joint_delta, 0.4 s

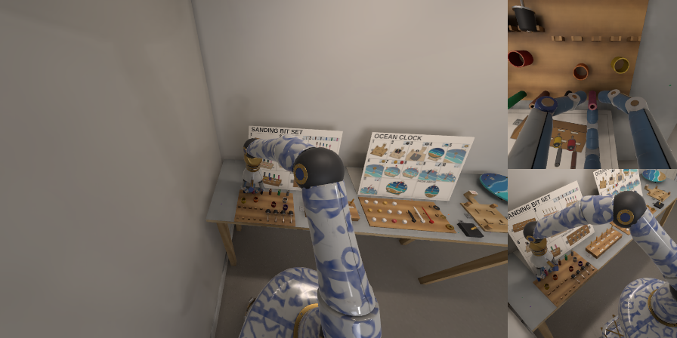R joints -31 45 16 81 -13 56 -27, 472 360 889, 0 1 -100, 24 97 1, 21, tips 0 -19 146, 16 9 146, -16 9 147. Torso joints 516. Base. Camera 15 180 1541, 64 25 -72, 36 -93 0

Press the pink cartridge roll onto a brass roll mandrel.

R500500500500500500500487t500506501i495496500m507496500 B500500500
